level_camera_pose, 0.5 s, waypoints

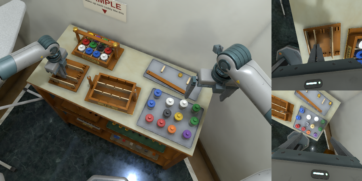R 295 766 343, 0 100 0, 100 0 -7, 128. L -351 1031 576, 0 100 0, 34 0 94, 3. Base. Camera 1087, 3 90 43, 100 -3 0
R574691336500600500600500493128 L412758394500600500534500594003 B500500500

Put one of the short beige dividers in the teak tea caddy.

R574692336500600500600500493128 L431747399500600500560501580000 B499500500
